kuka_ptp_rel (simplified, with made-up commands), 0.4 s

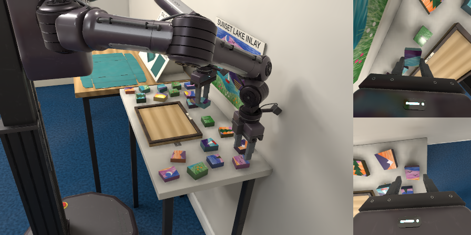R joints 94 40 -121 72 -63 11 125, 562 -313 861, 0 0 -100, -2 -100 0, 59. L joints 99 -1 -127 66 -58 22 99, 554 11 883, 0 0 -100, -87 -49 0, 41. Torso joints 759. Base. Camera 91 -945 1445, 30 79 -53, 94 -33 4

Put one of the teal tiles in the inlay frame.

R: PTP_REL {A1 0.45, A2 0.20, A3 0.08, A4 0.36, A5 -0.40, A6 0.06, A7 0.04}
L: PTP_REL {A1 3.52, A2 -1.06, A3 -1.62, A4 7.83, A5 3.43, A6 -0.41, A7 -37.73}
L: GRIP(1.3)
SET_torso({t1 -3.6})
